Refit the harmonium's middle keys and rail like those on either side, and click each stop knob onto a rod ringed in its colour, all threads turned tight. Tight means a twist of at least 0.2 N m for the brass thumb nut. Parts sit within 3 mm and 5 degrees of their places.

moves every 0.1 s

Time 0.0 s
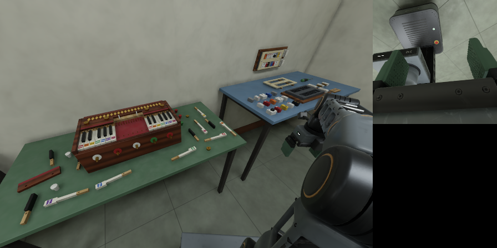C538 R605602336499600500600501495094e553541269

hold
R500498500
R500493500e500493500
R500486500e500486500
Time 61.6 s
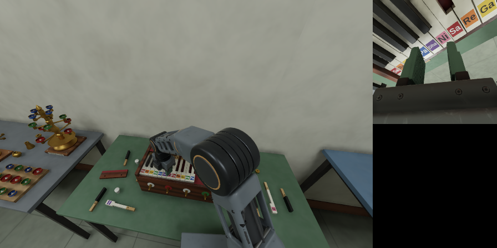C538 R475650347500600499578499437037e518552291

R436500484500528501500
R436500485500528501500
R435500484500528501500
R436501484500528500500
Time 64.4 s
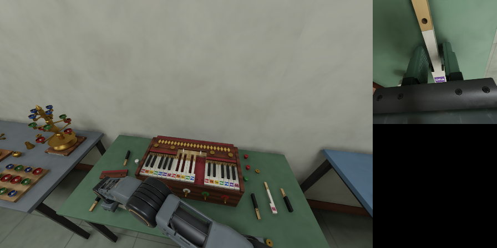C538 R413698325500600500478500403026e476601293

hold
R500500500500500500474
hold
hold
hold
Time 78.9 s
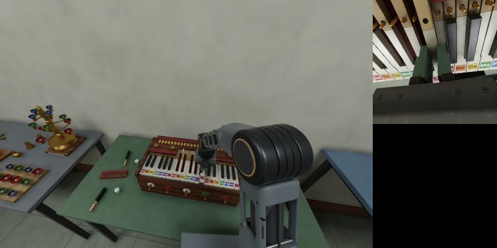C538 R523654354500600499599500483011e537548292

R500505500
R500505500
R500505500
R500505500
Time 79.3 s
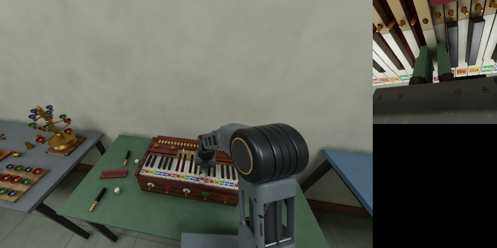C538 R523657354500600499599500483011e536549293

R500505500
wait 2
R500500500500500500510
R500500501500500500506
R500499501
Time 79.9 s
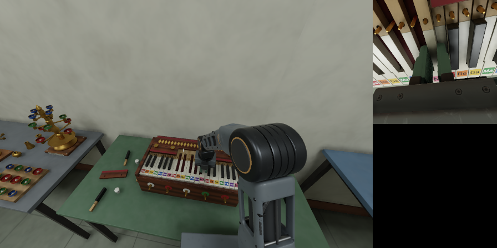C538 R523657354500600499599500483011e536549294

hold
hold
hold
hold
hold
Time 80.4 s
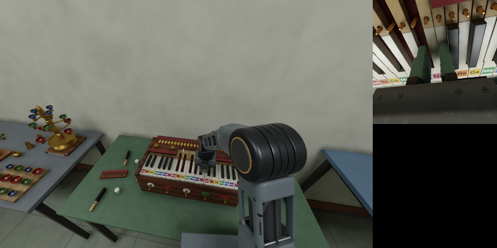C538 R523657354500600499599500483017e536549294

R502488499
R506478498
R522480492500499500500
R540490486500499500523
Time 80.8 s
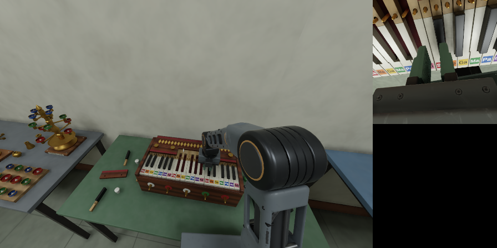C538 R529650352500600499599500484017e539546288

R554496482500499500500
R559498480
R560500479500499500500
R559500479
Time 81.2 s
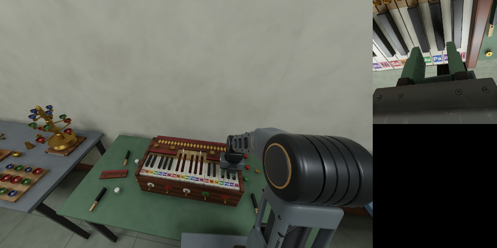C538 R553650344499600500599501485040e546543281

R560500479500499499500
R560501479
R560504479499499499500
R559508480499498499500
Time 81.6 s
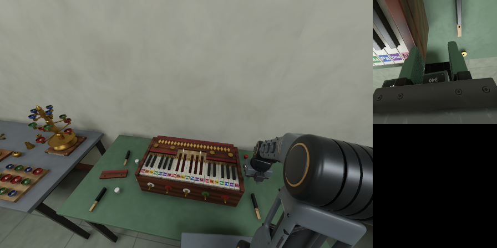C538 R578651335499600499599501486040e552543278

R556517482
R553527482500499499500
R552532482
R552533482500499499500
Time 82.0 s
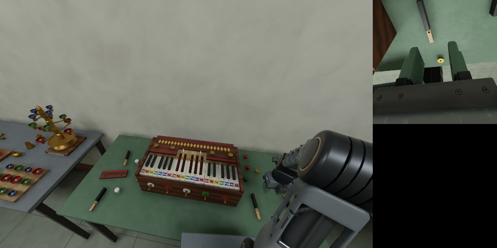C538 R600661327499600500599501488040e563547283

R552533483
R552533483500499499500
R551533483500499499500
R549531483500499499500
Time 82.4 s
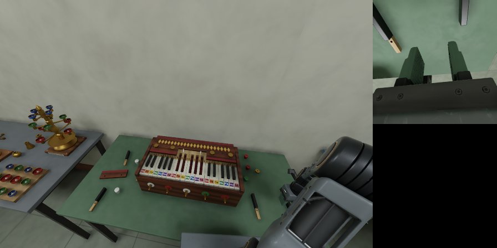C538 R621675320499600500599501489040e580555288

R542526486
R531520490
R517511495
R506504498
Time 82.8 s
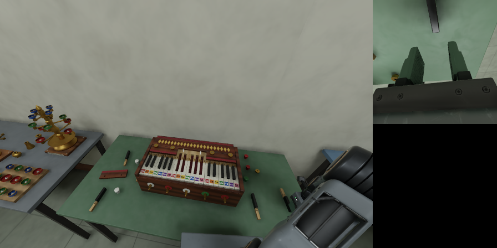C538 R632682317500600500599500490040e590563288

hold
hold
R502508510500500500486
R504516520
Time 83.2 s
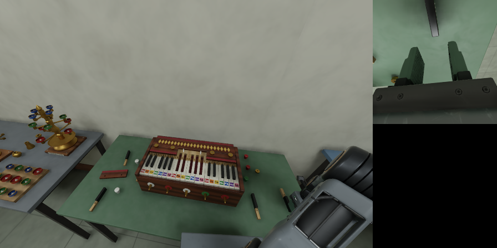C538 R632683318500600500599500490040e591564290

R505521527500501500500
R505521527500502500500
R503518519
R502515510
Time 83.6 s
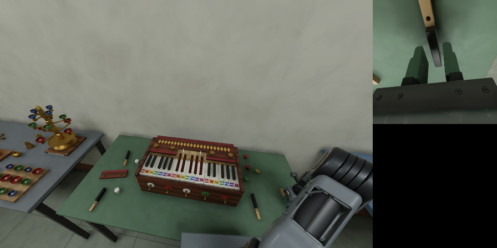C538 R634691328499600499599500488026e594573297

R501509503
R500505501
R500502500
hold
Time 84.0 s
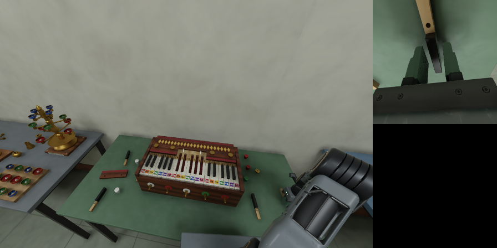C538 R634694329500600500599500488026e595575298

hold
R500500500500500500474
hold
hold
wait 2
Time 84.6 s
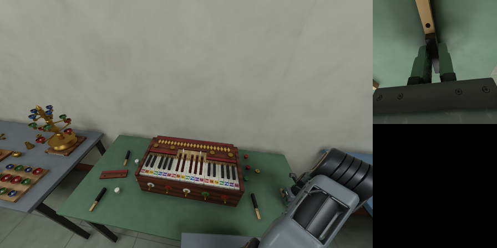C538 R634694329500600500599500488015e595575298

hold
hold
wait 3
R500486500
R497472500
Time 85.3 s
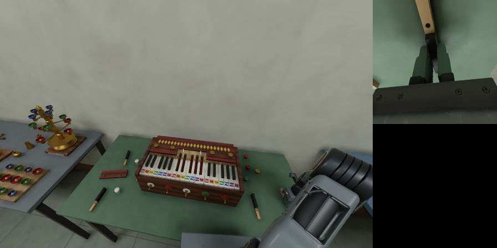C538 R634694329500600500599500488011e595574297

R484462503
R468460507
R456459511500501500500
R450461512
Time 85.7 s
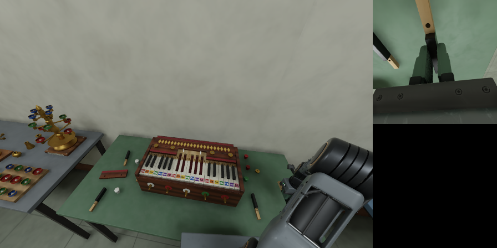C538 R623676331500600500599500487011e583561294

R448463512
R447463512
R446463513
R447464513
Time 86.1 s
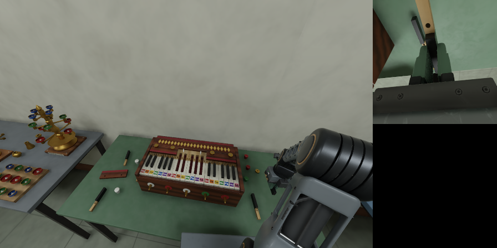C538 R601660336501600500599499487011e566549288

R447464512500501501500
R446463512
R446466513
R444471514
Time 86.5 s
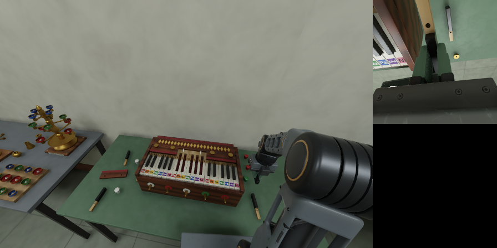C538 R579645341500600500599500486011e553543279

R440481515500501501500
R438491515
R436497516
R435499516
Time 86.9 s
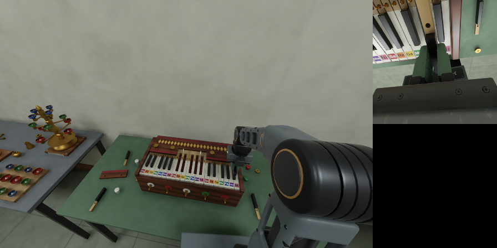C538 R553640347500600500599500485011e546542277

R434500516
R434501516500501501500
R435500516
R435500516
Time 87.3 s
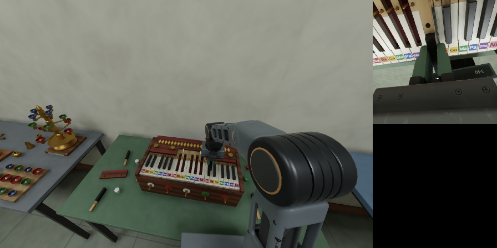C538 R529640353500600499599499485011e539544283

R435501516501501501500
R436502516
R436505516
R441510515
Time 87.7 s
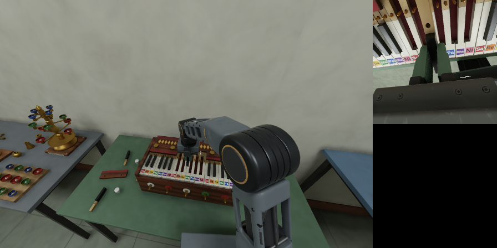C538 R500640359500600500599500484011e529549291

R462521510
R483528505
R496521502
hold
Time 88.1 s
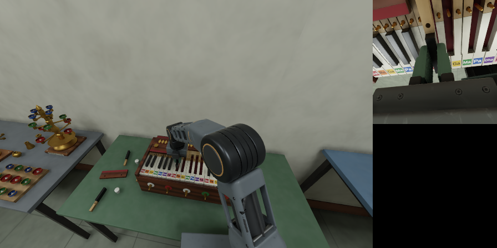C538 R489649362500600500599500484011e523554297

hold
hold
hold
R500502498499500500500
R501503497
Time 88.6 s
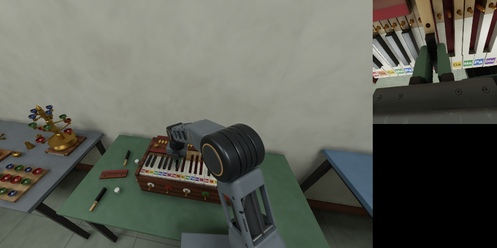C538 R489649362500600500599500484011e523554298

R501505498
R500505500
R500505500
R500504500
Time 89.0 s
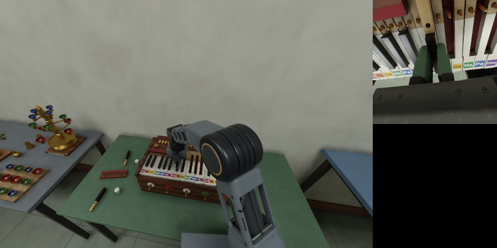C538 R490651361500600499599500484011e523555298

R500505500
R500505500
R500505500
R500504500
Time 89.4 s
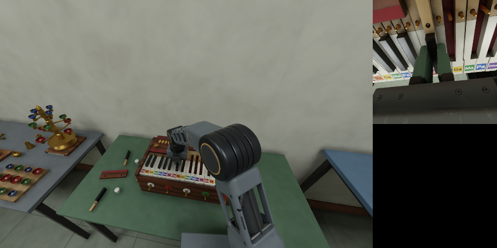C538 R490653361500600499599500484011e522555299

R500505500
R500505500
R500505500
R500504500
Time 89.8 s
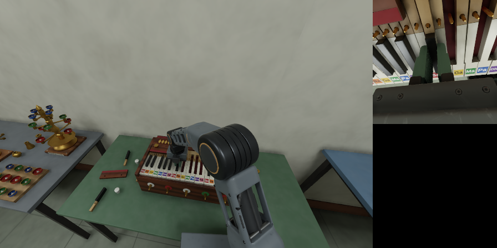C538 R490656361500600499599500484011e522556300

R500505500
R500505500
hold
hold
R500501500500500500510
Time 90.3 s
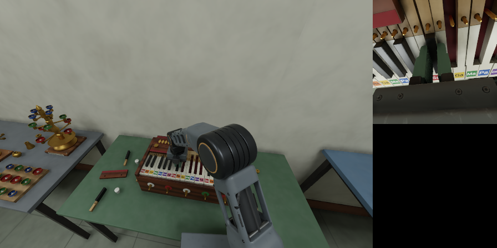C538 R489657361500600499599500484011e522557301

R500500501500500500506
hold
hold
hold
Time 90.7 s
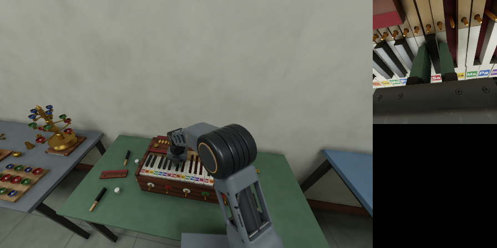C538 R489657361500600499599500484017e522557301

hold
hold
R503487499500502500500
R507477498500506500523
R521481496500518500500
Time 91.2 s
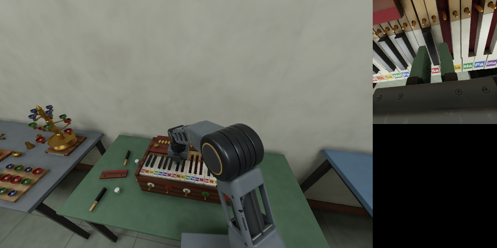C538 R491651361500600500597500477017e523555299

R535492493500530500500
R545498491500538500500
R548499490500541500500
R548500490500542500500
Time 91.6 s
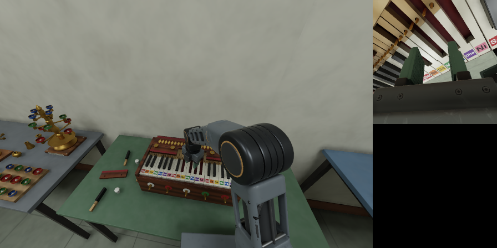C538 R510650357499600500570500429040e531550293

R547500490500541500500
R547500490500541500500
R548500489499541499500
R548500490499541499500
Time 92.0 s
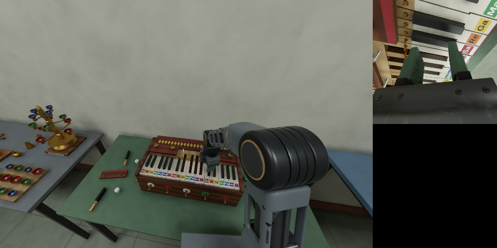C538 R530650353500600499518499402040e539546288

R548500490500542499500
R548500490501542500500
R548500489500541500500
R549500490500542499500
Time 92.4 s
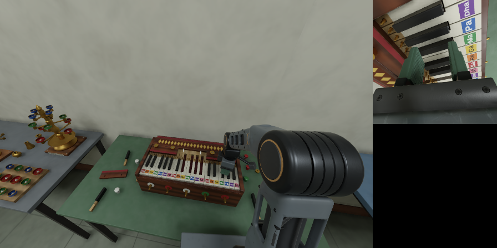C538 R551650349499600500458499409040e545545285

R548500490500541499500
R547500490500541500500
R548500490500541500500
R548502491500541499500
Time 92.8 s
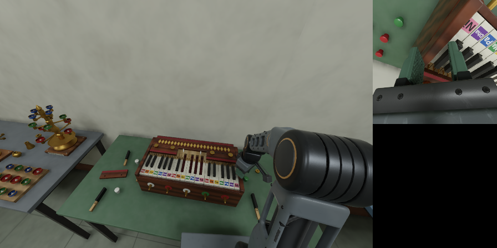C538 R571650345499600500413499450040e551544283

R547506491500540499500
R538525493500533499500
R529546495500525500500
R522558497500518500500
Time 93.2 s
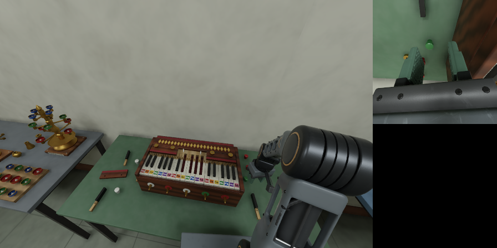C538 R586663342499600500400499493040e559548289

R518558497500515499500
R513548498500511499500
R509536499500508500500
R506519499500504500500
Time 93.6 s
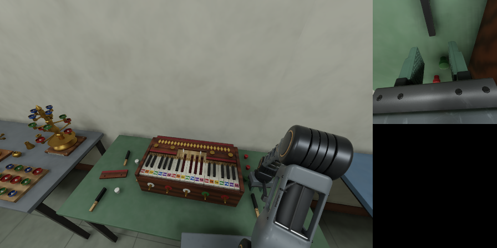C538 R591681340499600500400499509040e569558301

R502507500
hold
hold
R499507492500500500486
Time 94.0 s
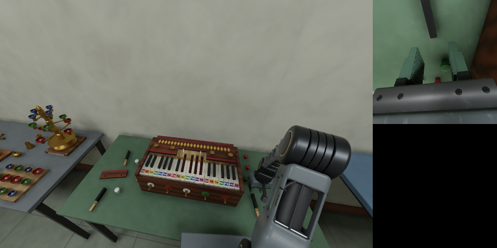C538 R591682341500600500400500509040e570559302

R499515483
R499521477500499500500
R499521478
R499519484
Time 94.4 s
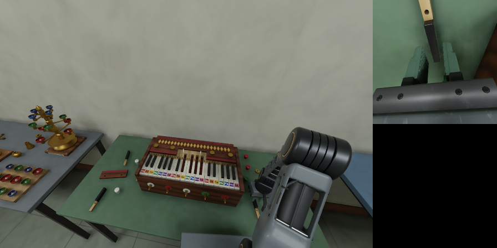C538 R591690332500600500400500508026e573561303

R499515492
R500510498
R500505500
hold
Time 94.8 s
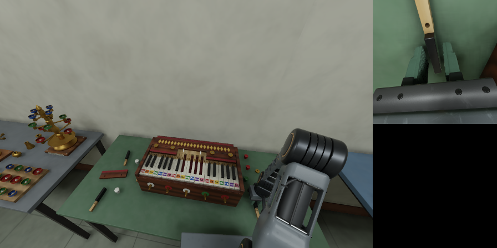C538 R591694331500600500400500508026e575564305

R500500500
R500500500500500500474
hold
hold
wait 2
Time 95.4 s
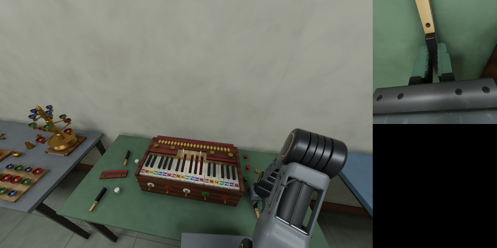C538 R591694331500600500400500508012e575564305

hold
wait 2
R500486500
R499470500500499500500
R494455501500494500500
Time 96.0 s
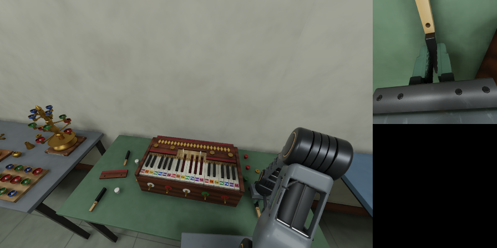C538 R590688331500600500400500507011e572560302

R488445503500489500500
R483438505500485500500
R480437506500482500500
R478438507499480500500
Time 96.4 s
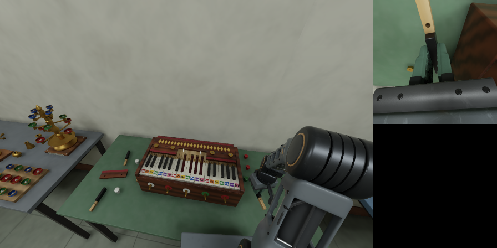C538 R584663333500600501401500487011e559547286

R475443507499477500500
R467461510499469500500
R458481514499461500500
R452494517499456501500
